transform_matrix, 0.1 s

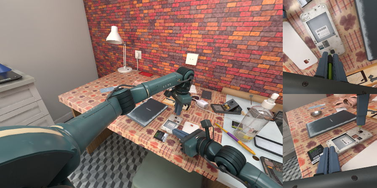R 487 133 46, 37 86 -35, 92 -40 0, 1. L 611 173 59, 0 0 -100, 66 75 0, 11. Base. Head 35 30. Camera 103 52 454, 71 49 -51, 57 -82 0
right matrix: 0.137 0.918 0.373 0.487 0.317 -0.398 0.861 0.133 0.939 0.000 -0.345 0.046; gripper: 0.001
left matrix: -0.752 0.660 0.002 0.611 0.660 0.752 -0.003 0.173 -0.003 -0.001 -1.000 0.059; gripper: 0.011
base: 0.000 0.000 0.000
head: 0.611 0.532

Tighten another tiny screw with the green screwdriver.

right matrix: 0.137 0.918 0.373 0.487 0.317 -0.398 0.861 0.133 0.939 0.000 -0.345 0.045; gripper: 0.000
left matrix: -0.751 0.660 0.002 0.611 0.660 0.751 -0.005 0.173 -0.005 -0.003 -1.000 0.058; gripper: 0.000
